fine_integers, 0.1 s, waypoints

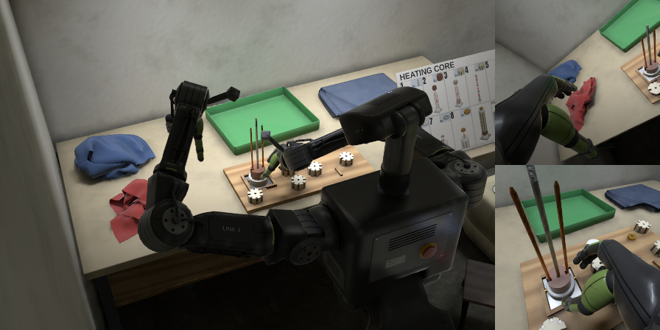R 497 104 80, 40 42 -82, 73 -68 1, 59, tips 15 10 124, 24 84 126, 6 84 126, -10 40 65, -21 39 59. L 378 354 327, 0 0 -100, -100 0 0, 96, tips 15 12 123, 21 -106 124, 4 -106 125, -13 -107 122, -28 -104 102. Base. Camera -787 631 1180, 74 -27 -62, -37 -93 -4
49693,10358,8010,-25590,-11106,-8183,5860,1479,1000,12429,2355,8362,12559,608,8356,12552,-1007,4044,6474,-2122,3857,5874,37776,35418,32709,22203,-22180,18,9600,1503,1195,12310,2112,-10563,12425,401,-10616,12531,-1256,-10692,12153,-2816,-10435,10223,0,0,0

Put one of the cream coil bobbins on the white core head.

47536,6887,8689,-25712,-11026,-8220,5824,1478,1032,12429,2354,8395,12556,641,8413,12552,-1009,4061,6612,-2112,3873,5959,37775,35364,32735,22218,-22191,15,9600,1500,1194,12310,2112,-10563,12425,401,-10616,12531,-1257,-10692,12153,-2817,-10435,10224,39,72,-3
